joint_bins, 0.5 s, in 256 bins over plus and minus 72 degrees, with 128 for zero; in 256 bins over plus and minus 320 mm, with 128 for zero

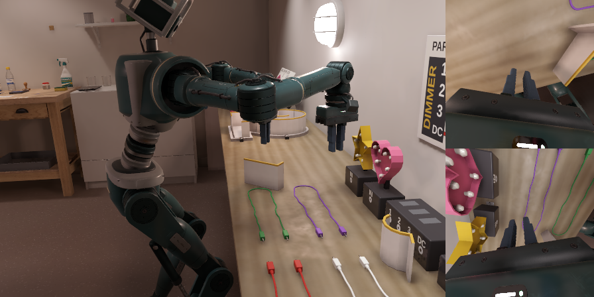R joints 79 81 -73 97 -91 97 109, 408 -470 174, 0 0 -100, -100 5 0, 16. L joints 88 -8 -92 81 88 -88 33, 379 -134 124, 0 0 -100, -83 -55 0, 16. Torso joints 360. Base. Camera -318 -1277 494, 40 87 -28, 90 -43 -5

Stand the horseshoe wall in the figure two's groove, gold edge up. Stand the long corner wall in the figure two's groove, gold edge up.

128 128 128 128 128 128 128 37 128 128 128 128 128 128 128 37 128 109 106 116
